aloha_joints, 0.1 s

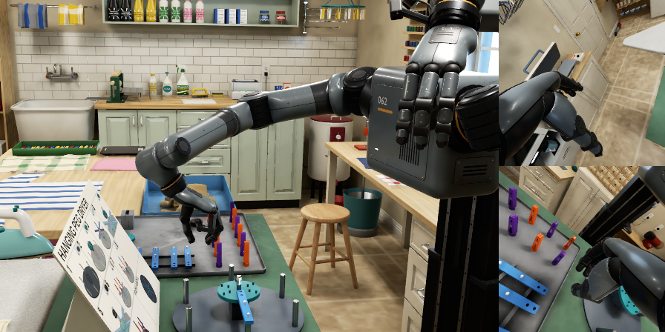R joints 59 53 -65 85 107 -104 -126, 506 -231 106, 1 0 -100, -98 18 -1, 23, tips 17 27 123, 25 67 125, 6 66 124, -13 40 66. L joints 69 147 -37 144 108 -79 71, 361 396 480, -1 0 -100, -73 -69 0, 96, tips 17 13 122, 29 -106 123, 6 -107 125, -18 -107 121. Torso joints 800. Base. Camera 808 1005 605, -31 -92 -24, -95 32 2
[1.208, 2.560, -0.654, 2.511, 1.892, -1.380, 1.244, 1.00, 0.017, 0.013, 0.122, 0.029, -0.106, 0.123, 0.006, -0.107, 0.125, -0.018, -0.107, 0.121, 1.035, 0.931, -1.129, 1.492, 1.869, -1.813, -2.198, 0.24, 0.017, 0.027, 0.123, 0.025, 0.067, 0.125, 0.006, 0.066, 0.124, -0.013, 0.040, 0.066, 0.800, 0.000, 0.000, 0.000]

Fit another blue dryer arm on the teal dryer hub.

[1.207, 2.559, -0.653, 2.510, 1.891, -1.380, 1.244, 1.00, 0.017, 0.013, 0.122, 0.029, -0.106, 0.123, 0.006, -0.107, 0.125, -0.018, -0.107, 0.121, 0.992, 0.966, -1.131, 1.415, 1.822, -1.819, -2.328, 0.25, 0.017, 0.027, 0.123, 0.026, 0.067, 0.125, 0.006, 0.066, 0.124, -0.013, 0.040, 0.066, 0.800, 0.000, 0.000, 0.000]
